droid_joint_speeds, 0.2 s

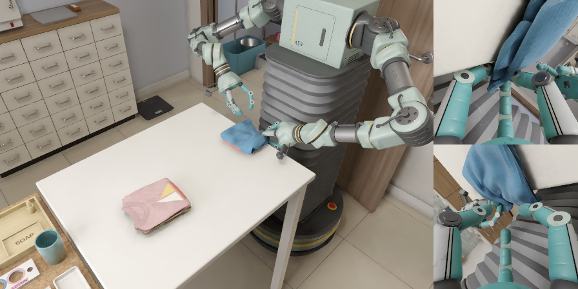R joints 41 51 -53 132 -120 75 15, 352 -79 923, 1 70 -72, -87 -35 -35, 43, tips 0 -30 147, 26 15 147, -25 15 147. L joints 76 47 -125 123 -23 -2 -42, 335 31 860, 4 -87 -50, 88 -21 44, 3, tips 0 5 144, 14 -8 147, -6 -5 144. Torso joints 388. Base. Camera 1125 642 1642, -51 -57 -65, -75 67 0

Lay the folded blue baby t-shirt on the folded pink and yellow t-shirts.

[-0.39, 0.18, 0.23, -0.05, 0.45, -0.47, -0.32, 0.69, 0.000, 0.000, 0.000, 0.000, 0.000, 0.000, 0.000, 0.000, 0.000, 0.00, 0.01, 0.00, 0.00, 0.00, 0.01, 0.00, 1.00, 0.000, 0.000, 0.000, 0.000, 0.000, 0.000, 0.000, 0.000, 0.000, 0.000, 0.000, 0.000, 0.00]
